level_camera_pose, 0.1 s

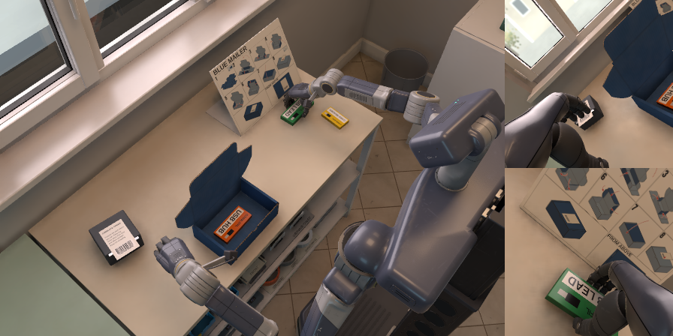R 172 1442 1243, 0 100 0, -80 0 60, 52, tips 16 13 124, 21 80 125, 4 80 125, -13 80 121, -27 78 109. L -180 1235 547, -12 98 17, 54 21 -81, 79, tips 15 0 125, 21 -94 126, 4 -94 125, -13 -95 122, -28 -95 107. Base. Camera 1458, 0 83 56, 100 -1 0
R543860561500600500420500560052t500500500i500500500m500500500r500500500l500500500 L455809387488598517554521419079t500500500i500500500m500500500r500500500l500500500 B500500500

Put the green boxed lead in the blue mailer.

R543855561500600500420500560037t501529494i500483498m500491499r500497500l500498500 Lm499500500
